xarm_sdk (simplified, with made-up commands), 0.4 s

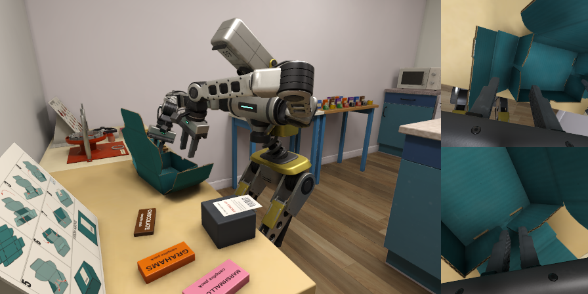R 442 -220 78, 38 -7 -92, 91 -16 39, 14. L 418 56 168, 12 -30 -95, 6 -95 31, 45. Base. Camera 783 815 432, -53 -80 -29, -83 56 -2
right.set_servo_cartesian([442.4, -220.1, 78.0, 157.3, 0.3, 80.2])
right.set_gripper_position(107)
left.set_servo_cartesian([418.4, 56.3, 167.6, 162.0, -5.7, 5.7])
left.set_gripper_position(346)
base.move(0.0, 0.0, 0.0)

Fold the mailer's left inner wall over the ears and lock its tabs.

right.set_servo_cartesian([443.5, -220.2, 65.1, 157.9, 0.0, 80.1])
right.set_gripper_position(108)
left.set_servo_cartesian([408.2, 150.0, 124.0, 138.3, 0.1, 4.2])
base.move(-0.1, 0.0, 0.0)
